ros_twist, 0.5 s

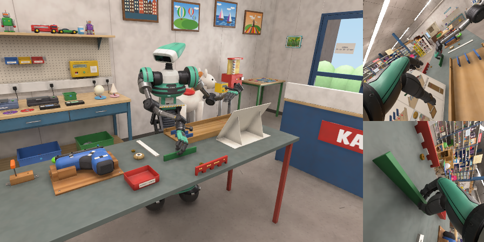R 691 -158 35, 12 -50 -86, 98 21 1, 10, tips 15 33 124, 24 57 126, 7 58 126, -10 40 66, -21 39 59. L 397 364 241, 32 -47 -82, -47 67 -57, 96, tips 15 12 123, 21 -106 124, 4 -106 125, -13 -107 122, -28 -104 102. Base. Camera 1901 -610 697, -88 34 -33, 36 93 2

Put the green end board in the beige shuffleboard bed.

right_twist: {linear: {x: 0.000, y: 0.000, z: 0.025}, angular: {x: 0.00, y: 0.00, z: 0.00}}
right_gripper: {position: 0.000}
right_thumb: {thumb_x: 0.000, thumb_y: 0.018, thumb_z: -0.006}
right_index: {index_x: -0.002, index_y: -0.010, index_z: -0.004}
right_middle: {middle_x: -0.002, middle_y: -0.007, middle_z: -0.006}
right_ring: {ring_x: 0.000, ring_y: 0.001, ring_z: -0.010}
right_little: {little_x: 0.002, little_y: 0.002, little_z: -0.006}
left_twist: {linear: {x: 0.000, y: 0.000, z: 0.000}, angular: {x: 0.00, y: 0.00, z: 0.00}}
left_gripper: {position: 0.096}
left_thumb: {thumb_x: 0.000, thumb_y: 0.000, thumb_z: 0.000}
left_index: {index_x: 0.000, index_y: 0.000, index_z: 0.000}
left_middle: {middle_x: 0.000, middle_y: 0.000, middle_z: 0.000}
left_ring: {ring_x: 0.000, ring_y: 0.000, ring_z: 0.000}
left_little: {little_x: 0.000, little_y: 0.000, little_z: 0.000}
cmd_vel: {linear: {x: 0.000, y: 0.000}, angular: {z: 0.000}}
